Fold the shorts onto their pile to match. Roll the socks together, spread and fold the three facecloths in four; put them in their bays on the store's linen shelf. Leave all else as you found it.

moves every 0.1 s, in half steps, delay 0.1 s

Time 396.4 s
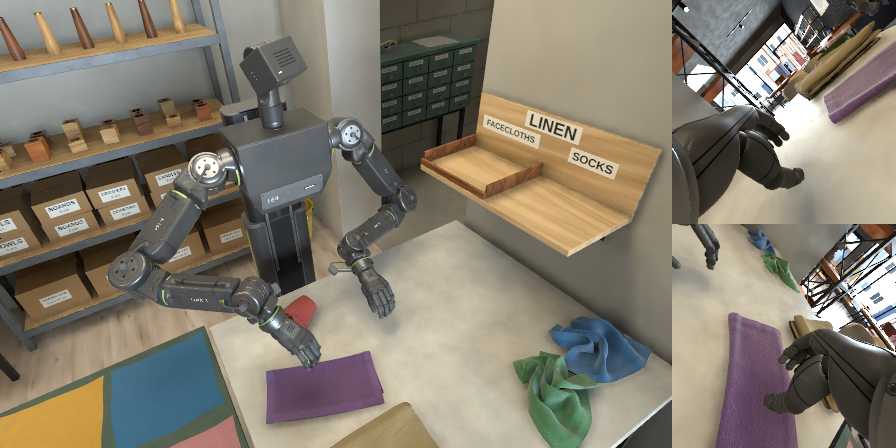C536 R468700395502600499593498462041t512512604i518566605m503566605r489567602l477569592e373654422 L513713436520589458462547580040t513487604i518435605m504435606r489434602l477433592e541687535

R596508501501460513500
R602514502501460513500
R606520503499460512500t500501500l500499500
R602526504499460512500
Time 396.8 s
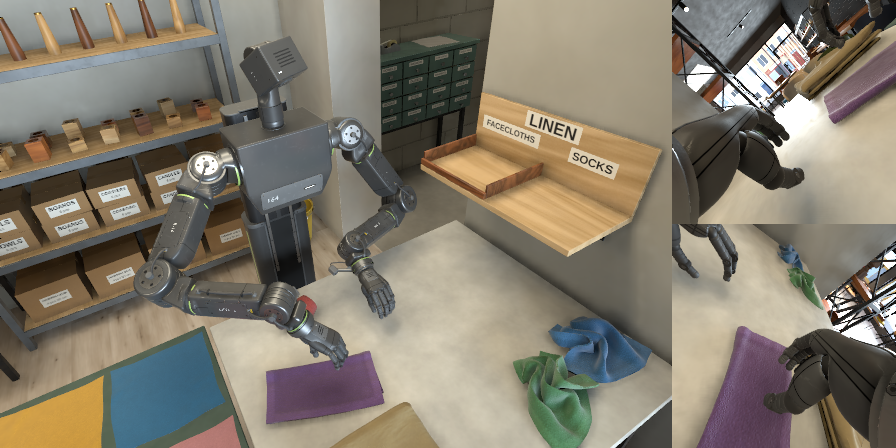C536 R484702395493600501599507487041t512512604i518566605m503566605r489567602l477569592e395657416 L513713436520589458462547580040t513487604i518434605m504435606r489434602l477433592e541687535

R595530506500460510500
R580536507500460510500
R564542508500462510500
R546554506
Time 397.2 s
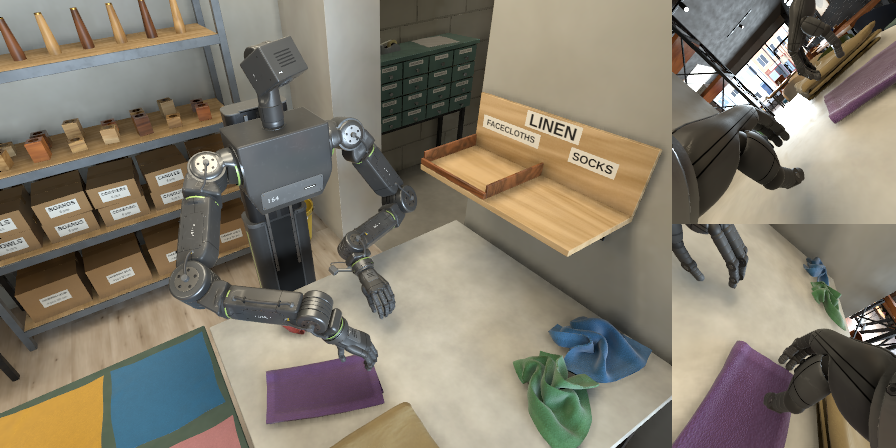C536 R498707395487599499599513506041t512513604i518566605m503566605r489567602l477568592e410657415 L514713436520589458462547580040t513487604i518434605m504435606r489434602l477433592e541687535

R531566507499486504500e558514517
R519566506e537518516
R509556504
R503536503
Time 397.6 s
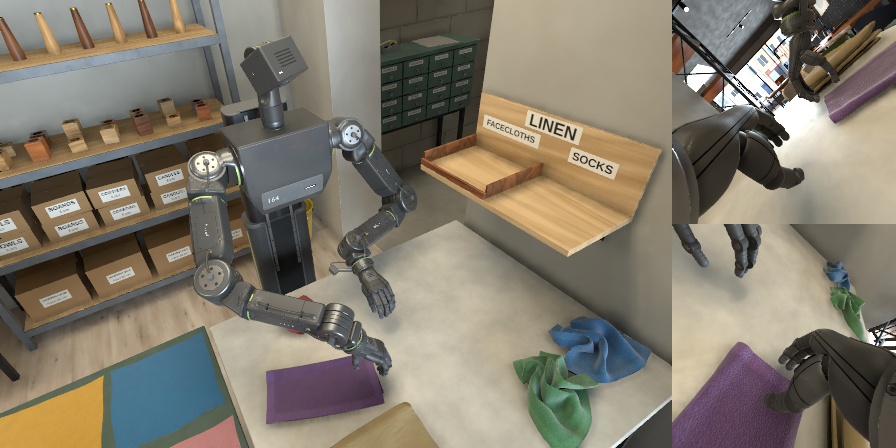C536 R504718396484599498597516518041t512513604i518566605m503566605r489567602l477568592e422660418 L514713436520589458462547580040t513487604i518434605m504435606r489434602l477433592e541687535

hold
hold
hold
hold
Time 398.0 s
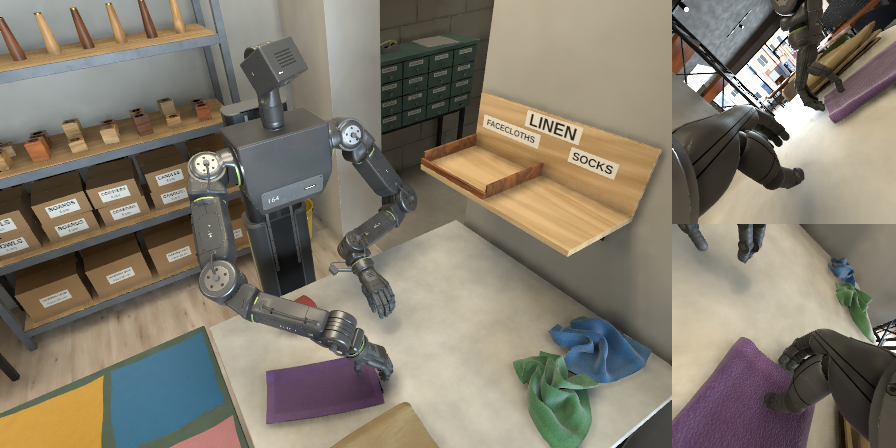C536 R505721396484599497597516518041t512513604i518566605m503566605r489567602l477568592e422661419 L514713436520588458462547580040t513487604i518434605m504435606r489434602l477433592e541687535

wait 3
R496500499
hold
hold
R498498502
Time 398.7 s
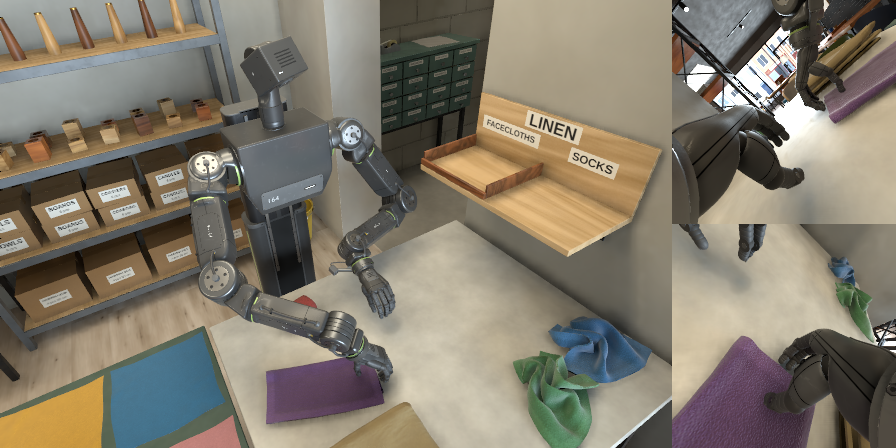C536 R504721396484599497597516518041t512513604i518566605m503566605r489567602l477568592e422661419 L514713436520589458462547580040t513487604i518434605m504435606r489434602l477433592e541687535

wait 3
R498500502
R498502502
R498506502
R498506502
R498506502
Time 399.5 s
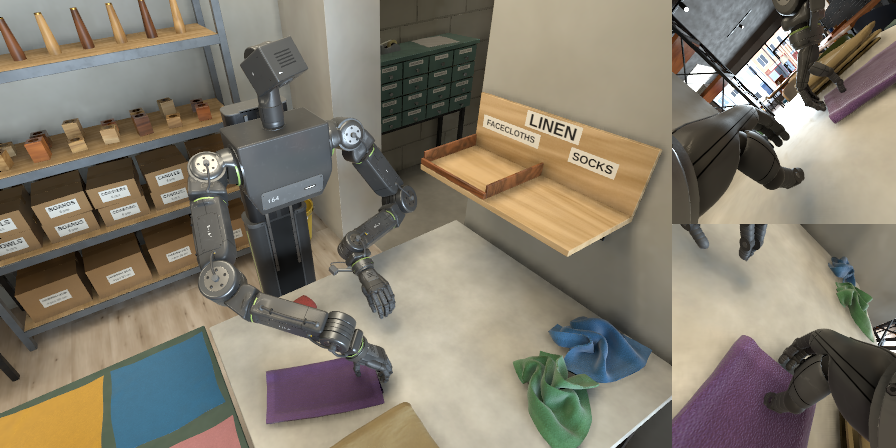C536 R504722396484599497597516518041t512513604i518566605m503566605r489567602l477568592e422661419 L514713436520589458462547580040t513487604i518435605m504435606r489434602l477433592e541687535

R498506502
R498506502
hold
hold
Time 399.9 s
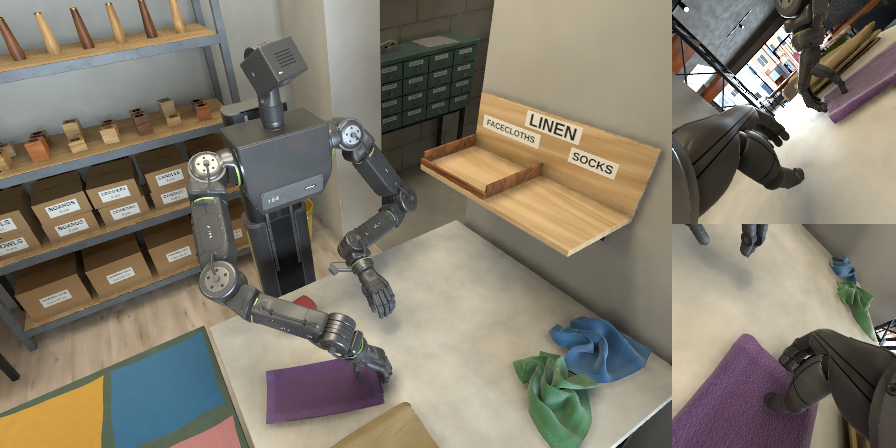C536 R504723396485599497597516518040t512513604i518566605m503566605r489567602l477568592e422662419 L514713436520588458462547580040t513487604i518434605m504435606r489434602l477433592e541687535

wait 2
R498504502500500498500t500502500i500499500r500495500l500496500
R496504501501500496500t500507499i500497500m500499500r500494500l500494500
R494502501501500494500t501511499i499495500m500497500
R492502500501500494500t501510499i500494500
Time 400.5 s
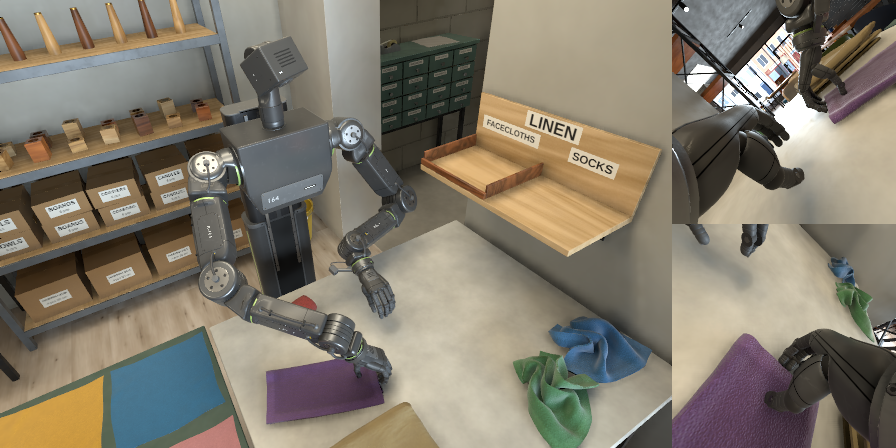C536 R504723396487599498597514518034t513518604i518564605m503565605r489561602l477563592e421662420 L514713436520588458462547580040t513487604i518434605m504435606r489434602l477433592e541687535

R492502500501500494500t501508499i500495500m500497500r500498500l500498500
R492502500502500492500t500507499i500495500m500496500r500496500l500497500
R492502500t500506499m500496500r500496500l500496500
Rt500506499i500496499m500496500r500496500l500496500
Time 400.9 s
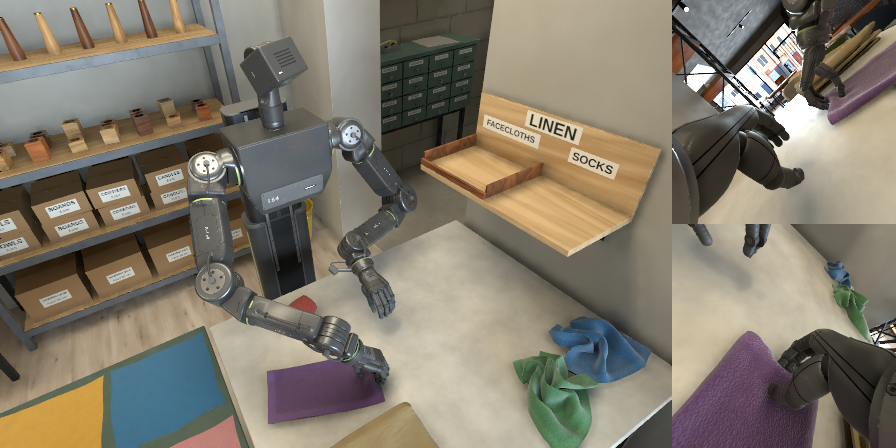C536 R503723396490600499598510518022t513525603i518558605m503560605r489558602l477560592e419663420 L513713436520588458462547580040t513487604i518434605m504435606r489434602l477433592e541687535

R494502501t500506499i500496499m500497500r500497500l500497500
Ri500496499m500497500r500497500l500497500
R494504501t501505499r500497500
Ri500497500m500498500l500498500
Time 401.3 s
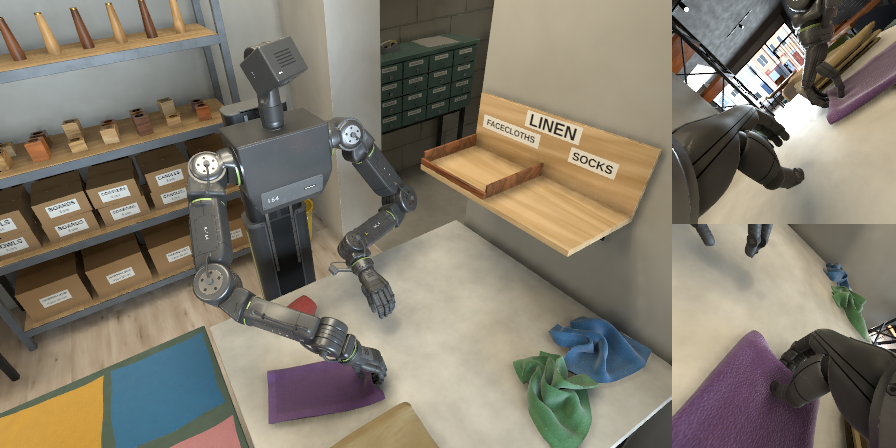C536 R503723395491600499598509518015t513528603i518555604m503557605r489555602l477556592e418663420 L513713436520588458462547580040t513487604i518434605m504435606r489434602l477433592e541687535

R494502501t501504499m500498500r500498500l500498500
R494502501r500498500
R494502501t501504500i500498500m500498500l500498500
R494502501i500497500r500498500
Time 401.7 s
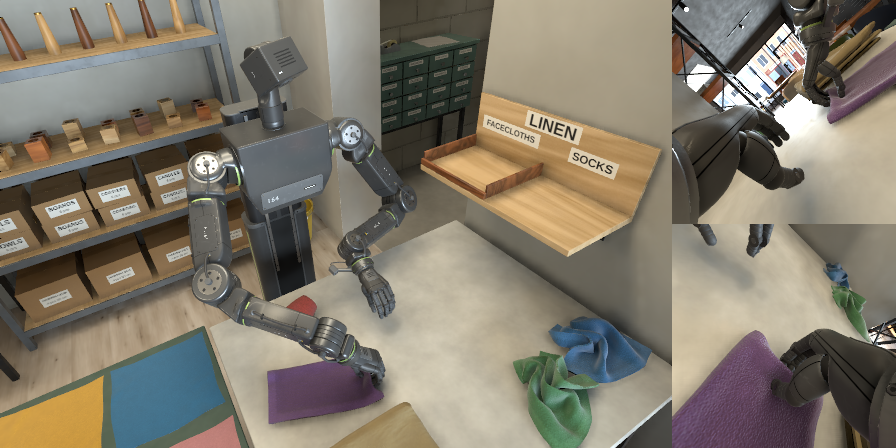C536 R502723395491600499598509518011t513530602i518554605m503555605r489552602l476554592e417663420 L514713436520588458462547580040t513487604i518434605m504435606r489434602l477433592e541687535

R494502501t500504500m500498500
R494504501t500504499i500496499m500497499r500497500l500498500
R494504501t500504499
R494504499i500496499m500497499r500497499l500498500
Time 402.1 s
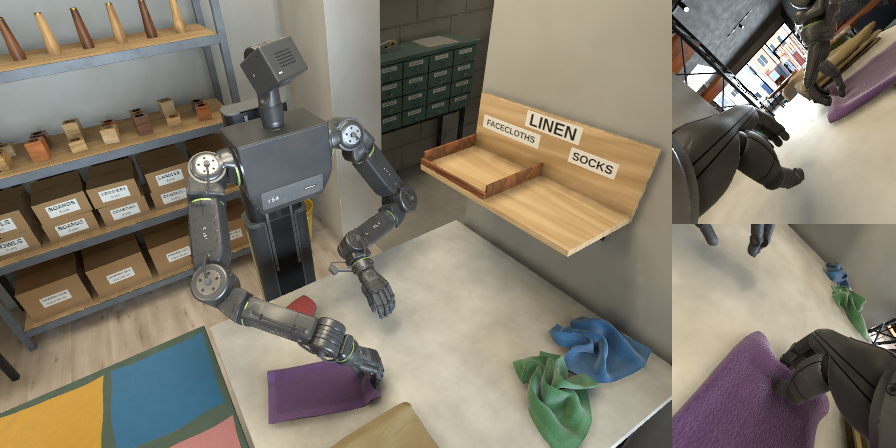C536 R501723395491600499598509518008t513532602i518552605m503554605r489551603l476552592e417663419 L514713436520588458462547580040t513487604i518434605m504435606r489434602l477433592e541687535

R494502499
R494504499
hold
Rt500504499
R496502501
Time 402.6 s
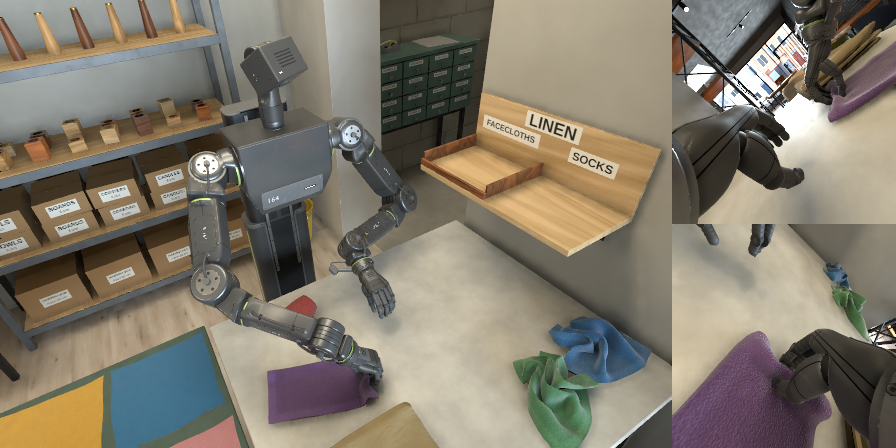C536 R501723395491600499598509518008t513532602i518552605m503553604r489550602l476551592e417663419 L514713436520588458462547580040t513487604i518434605m504435606r489434602l477433592e541687535

hold
Rm500498500
Rr500498500l501499500
hold
Ri500496499
Rm500498499
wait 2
R496490499498500498500
R494476499
R488458497499500494500
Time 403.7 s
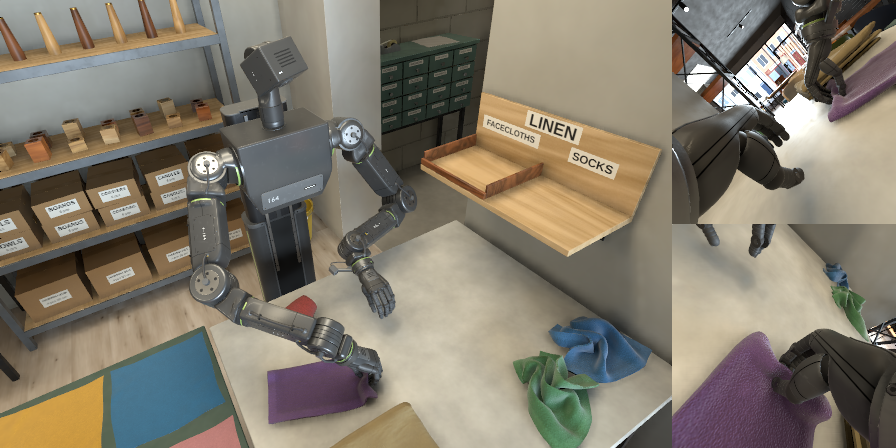C536 R501722395491600498598509518007t513532603i518552605m503552604r489549603l477550592e415663419 L514713436520589458462547580040t513487604i518434605m504435606r489434602l477433592e541687535

R484446499502500492500m500498500
R476438497503500486500t501505499
R468436495503500484500
R460440493502500482500i500496499m500498499r500499500l500499500
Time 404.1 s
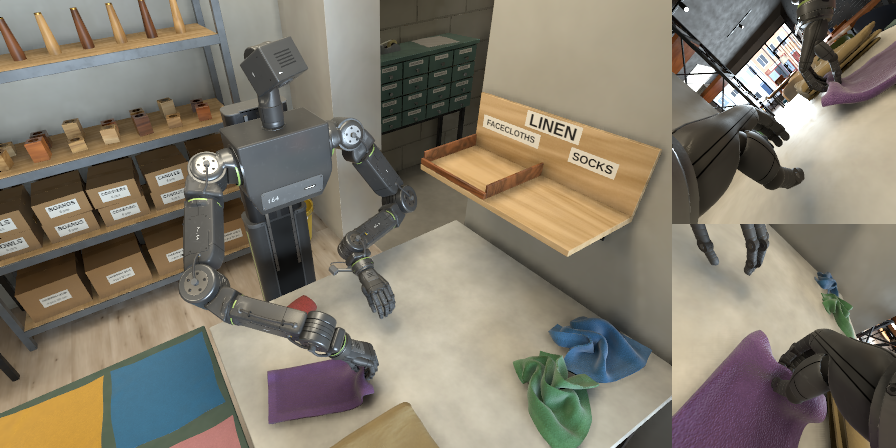C536 R498713394498600499598503518007t513532603i518552605m503552605r489549603l477550592e409661417 L513713436520588458462547580040t513487604i518434605m504435606r489434602l477433592e541687535

R454444494504500482500t500506498i499495499r500498500
R448452493504500480500
R446460492505500479500m500498500
R442468491503500476500
